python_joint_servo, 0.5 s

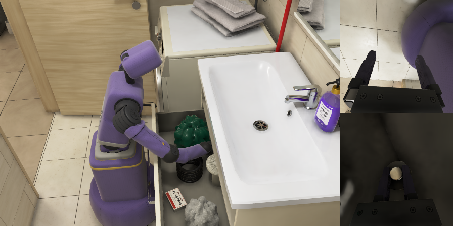R joints 61 18 -67 56 -120 12 -57, 556 -21 38, 65 52 -56, 75 -31 58, 19. L joints -19 83 -48 128 4 -44 82, 109 265 0, 0 0 -100, 0 -100 0, 68. Torso joints 48. Camera 261 -1129 1299, 2 74 -67, 100 -7 -5
right.servo_j([1.068, 0.320, -1.177, 0.969, -2.092, 0.210, -0.991])
right.gripper.move(0.019)
left.servo_j([-0.325, 1.445, -0.845, 2.238, 0.074, -0.768, 1.434])
left.gripper.move(0.068)
torso.move(0.048)

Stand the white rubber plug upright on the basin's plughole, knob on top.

right.servo_j([1.061, 0.467, -1.205, 1.197, -2.206, 0.310, -1.025])
right.gripper.move(0.000)
